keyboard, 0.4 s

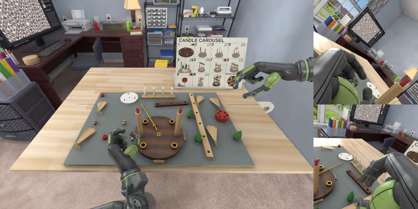R 284 263 365, -55 84 -2, -59 -37 72, 27, tips 15 26 124, 24 68 125, 7 68 126, -10 40 66, -22 39 59. L -98 381 290, 21 1 98, 96 18 -20, 7, tips 18 -31 107, 18 -63 108, 6 -44 74, -10 -40 66, -22 -40 59. Base. Head 0 42. Camera 502, 0 67 74, 100 0 0

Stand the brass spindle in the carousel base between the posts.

R> x1 L> a18 w13 k2 e11 j12 x1
